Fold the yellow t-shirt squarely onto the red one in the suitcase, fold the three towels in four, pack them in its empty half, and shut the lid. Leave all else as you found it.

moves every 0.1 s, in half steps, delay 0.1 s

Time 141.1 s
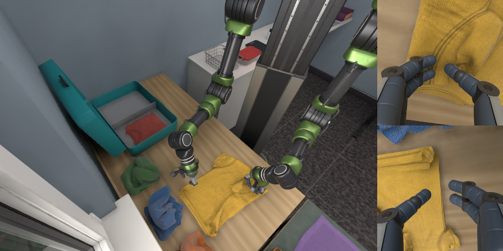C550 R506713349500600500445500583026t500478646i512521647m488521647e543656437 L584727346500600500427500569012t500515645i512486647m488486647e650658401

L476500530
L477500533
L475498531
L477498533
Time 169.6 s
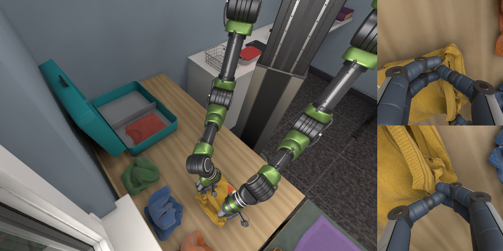C550 R525718337489599491403487479000t500500639i512502643m488507645e542651420 L547718310493600495405491469000t500503639i512493644m488495644e628652380

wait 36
R494502498 L495502496
R488506492 L491506489
R481512488 L485512484
R479516487501500498500 L485516481501498498500
R478520486503502497500 L482518479504494495500
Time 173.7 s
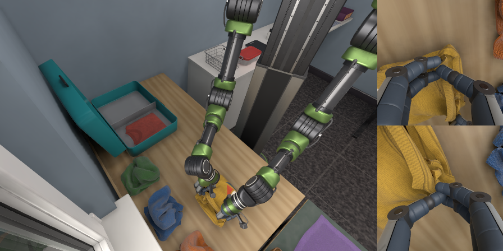C550 R523719336489599491403487479000t500500639i512502643m488507645e541649417 L545720308493600495405492468000t500503639i512493644m488495644e626650377

R479520484504504493500 L482520479507490492500
R482520487505506491500 L483520480508486491500
R485518490505506491500 L486518485509486489500
R491512495 L492512491
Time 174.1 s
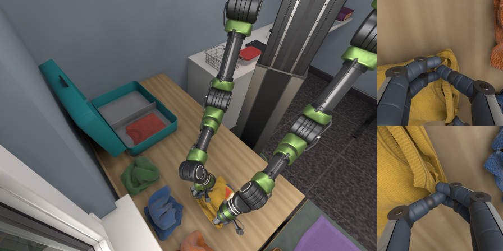C550 R520723333493600494402492481000t500500639i512502643m488507645e537646412 L542723305498600499407497462000t500503639i512493644m488495644e619646372

R496506499503502497500
Li500521489
hold
L502498501
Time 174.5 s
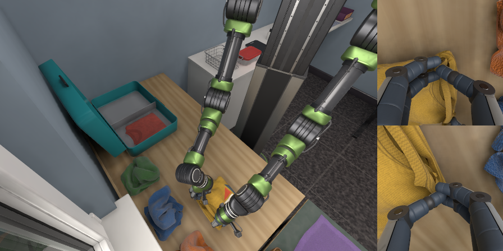C550 R519724333494600496402494482000t500500639i512502643m488507645e536645410 L542724304500600500408500460000t500503639i512493644m488495644e617644370

hold
hold
hold
R500498503t500516490i500486492m500480489 L500498500t500482489i500519490m500517490
R499496502t500514492i500488494m500482491 Lt500484491i500518491m500516491
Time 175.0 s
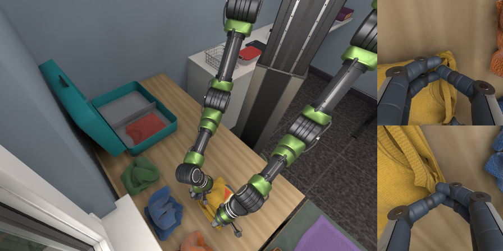C550 R519724333494600496402494482000t500500639i512502643m488507645e536645410 L541724304499600500408500460000t500503639i512493644m488495644e617644370

Rt500508497i500493497m500487494 L500496500t500490496i500513495m500510495
R497496500t500495503i500504501m500499499 L498496499t500504503i500500499m500498500
R497496500t500484506i500513503m500508501 L498494499t500514506i500492502m500490502
R496494499i500511503m500508502 L497494497t500515506i500491502m500489503
R494488500t500481504i500514502m500513502 L497490497t500519504i500487502m500485502
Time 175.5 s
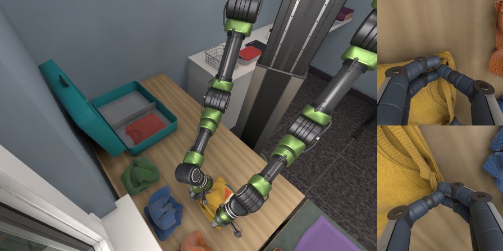C550 R518724333494600496402493482000t500492643i512509645m488509645e536644410 L541724304499600500408500460002t500509643i512490645m488490645e617644369

R494482500t500490502i500506501m500506501 L497484497500502500500t500507501i500494501m500493501
R497476500t500486501i500509500m500509500 L500476497500506500500t500508500i500492500m500492500
R500472500t500495500i500504500m500504500 L505470497498512499500t500502500i500496500m500497500
R507470501500502500500t500495500i500507500m500506500 L514468499496524502500t500504500i500495500m500495500
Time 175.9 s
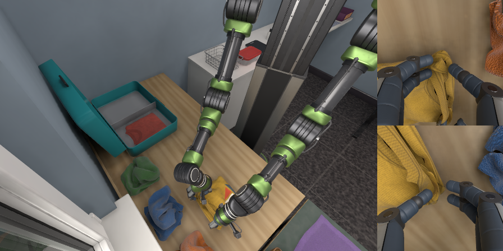C550 R517721332494600496402493482026t500476646i512519646m488519646e536645410 L540721303500600500408500462025t500522646i512480647m488480647e617644369

R514468502500504500500m500505500 L524468503496536502500t500503500i500496500
R523468504500506500500t500498500i500505500m500505500 L532468506496546505500t500504500i500496500m500496500
R529470507t500497500i500504500m500504500 L537470509496550505500i500497500m500497500
R532472506500506500500m500503500 L540472512495550506500t500503500i500497500m500497500
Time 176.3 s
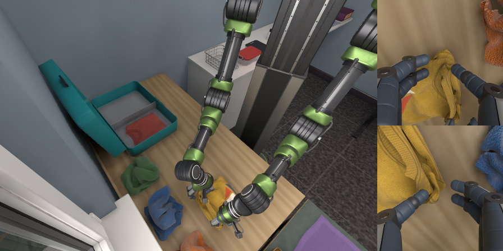C550 R519716333494600496401493484035t500473646i512525646m488525647e538646412 L544716303498600498402498480034t500526646i512475647m488475647e621646370

R532474506t500497500i500503500m500503500 L542474513493550505500t500503500i500497500m500497500
R532478506500506500500 L542478513495550503500
R533482505i500502500m500502500 L541482514493550502500t500502500i500498500m500498500
R533488505498506499500 L539488513493550499500
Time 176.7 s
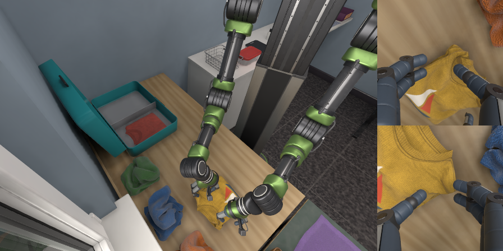C550 R524712333494600496401493487041t500470646i512528646m488528647e540648415 L550713305495600496400495508040t500529646i512472647m488472647e626649372

R536492505t500499500i500501500m500501500 L538492515493550499500t500501500i500499500m500498500
R536496505497506500500i500501500 L539496513491550498500
R536496505499506502500t500499500i500501500m500501500 L541498514491550498500t500501500i500498500
R536498505i500501500 L541498514491550498500
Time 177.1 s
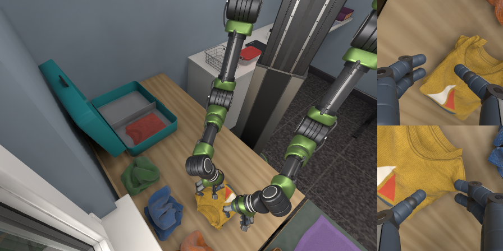C550 R529711334494600495401494490043t500470646i512529647m488529647e543650417 L556711307494600492406497535042t500530646i512471647m488471647e629650374

R533498505499506502500t500499500i500502500m500502500 L539498516493550496500t500502500m500499500
R534500503t500499500 L539500516493550496500
R536502505498506499500 L541500517491550495500i500499500m500499500
R540502503t500499500 L544502517490550496500m500499500
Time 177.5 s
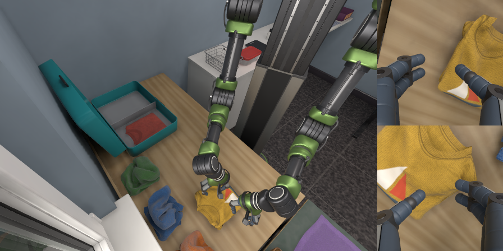C550 R535711334493600495401493492045t500469646i512531647m488531647e545651419 L562711309493599489419501559045t500532646i512470647m488470647e631651375

R543504503497506500500 L545502518490550496500
R544504501497504500500 L548506518491550495500
R545506500496504499500t500499500i500501500m500501500 L551508521492550493500m500499500
R548508500497504497500 L552508519492550493500
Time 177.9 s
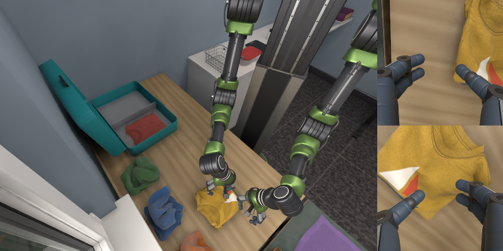C550 R541712334493600494400493495046t500468646i512531647m488531647e547652421 L569712311492599486439506579046t500532646i512469647m488469647e634652377

R548510500497504497500 L554510521492550493500
R548510500497504497500 L552510522491550495500
R545510500496504499500t500499500 L549510519491548495500t500501500i500499500m500499500
R543508500496504499500 L545508518491542495500
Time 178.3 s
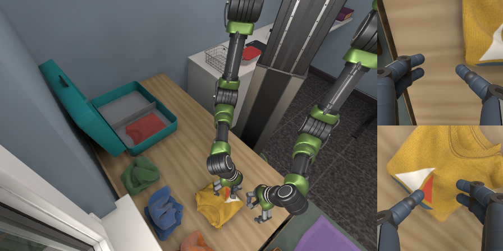C550 R549714334494600493400494498047t500468646i512532646m488532647e549653423 L578714314490598484463511592046t500532646i512469647m488469647e637654380

R537508500 L539506516494534495500
L525504511495522496500
hold
hold
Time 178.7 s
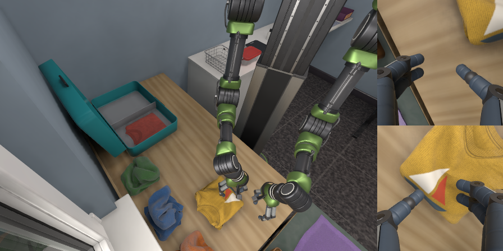C550 R554715333494599491400494499048t500467646i512532646m488532647e551653424 L583715316489598482480515597047t500533646i512468647m488468647e639655382

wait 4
R500498503
hold
hold
R500494503 L502494501
R500480503e498482499 L502480501e500482497
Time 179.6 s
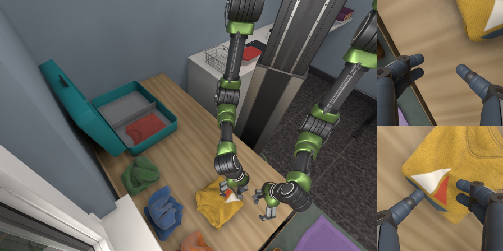C550 R554715334494599491400494499048t500467646i512532647m488532647e551653424 L584715316490598482481516597048t500533646i512468647m488468647e639655382

R500462503e498464499 L502462501e500464497
R502446501e498448499 L500446503e498448499
R500442503e498442499 L500442503e498442499
R500448503e500444497 L500448503e497444497
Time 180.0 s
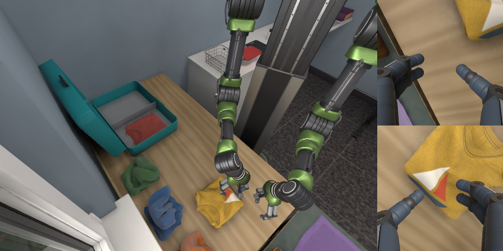C550 R554709334494599491400494499048t500467646i512532647m488532647e551647424 L584709316490598482481516597048t500533646i512468647m488468647e639648383

R500464503e500460497 L500464503e498460496
hold
hold
R500496500
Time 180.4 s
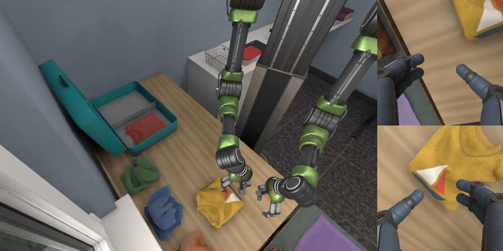C550 R554704334494599491400494499048t500467646i512532646m488532647e551642424 L584704316490598482481516597048t500533646i512468647m488468647e639643382

hold
hold
hold
B501501498
B505505489
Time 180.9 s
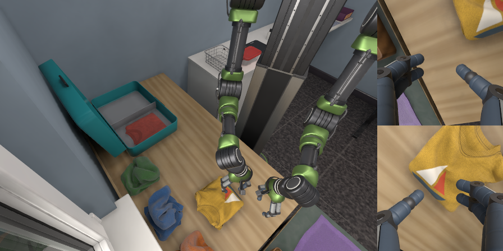C550 R554704334494599491400494499048t500467646i512532647m488532647e551642424 L583704316490598482481516597048t500533646i512468647m488468647e639644382

B511511473
B519518455
B526524441
B530527433
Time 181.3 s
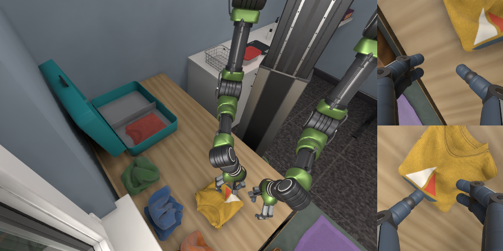C550 R544703332493599491401494510048t500467646i512532647m488532647e551642422 L571704312488598483492516598048t500533646i512468647m488468647e634643371

B531528429
B531528430
B528526435
B523521447
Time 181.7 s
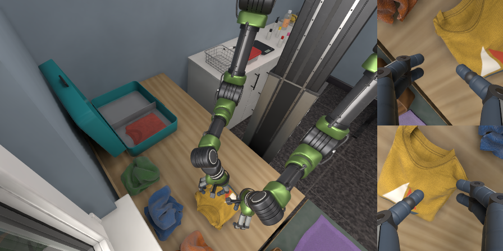C550 R527704330492599494405494530048t500467646i512532647m488532647e551642418 L549704305485598486511516598048t500533646i512468647m488468647e622644352

B516514462
B508508479
hold
hold
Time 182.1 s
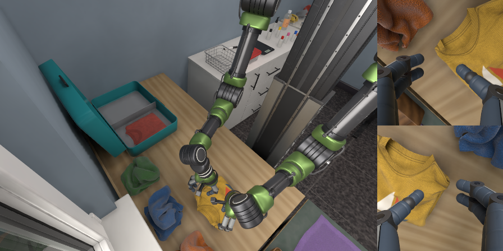C550 R520704332492599494407494537048t500467646i512532647m488532647e551642418 L541704305484598487519515597048t500533646i512468647m488468647e617644346

hold
hold
hold
hold
